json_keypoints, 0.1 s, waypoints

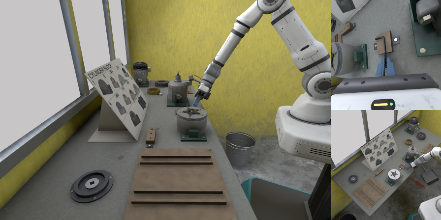R 566 126 16, 24 59 -77, 35 -79 -50, 5. Base. Camera 321 922 369, 42 -81 -40, -89 -45 -1
{"arm": {"points": [537.5, 55.1, 107.7, 561.8, 136.2, 21.7, 570.7, 116.5, 9.3]}, "base": [0.0, 0.0, 0.000]}

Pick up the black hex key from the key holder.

{"arm": {"points": [537.5, 55.3, 127.8, 562.6, 134.3, 40.5, 569.8, 118.5, 30.5]}, "base": [0.1, 0.0, 0.000]}
